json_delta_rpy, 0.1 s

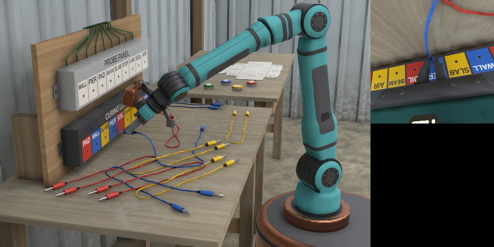R 772 190 80, 67 -19 -71, 27 96 0, 15. Camera 594 1914 637, -1 -95 -30, -100 1 -1

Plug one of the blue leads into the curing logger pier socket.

{"arm": {"position": {"x": 2.1, "y": -0.6, "z": -0.2}, "grip": 0.06}}
